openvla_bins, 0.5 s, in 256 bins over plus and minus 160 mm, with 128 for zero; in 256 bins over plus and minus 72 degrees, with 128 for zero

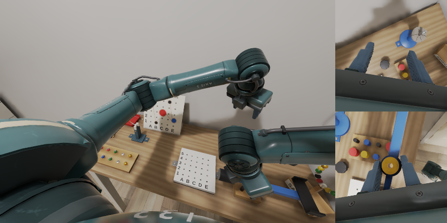R 234 195 364, 52 63 58, 11 63 -77, 35. L 279 -6 470, 40 49 78, 59 51 -63, 62. Base. Head 33 39. Camera 513, 0 -78 -63

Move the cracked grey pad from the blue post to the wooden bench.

122 142 130 128 128 128 57 209 159 132 128 139 137 143 128 128 128 128 128
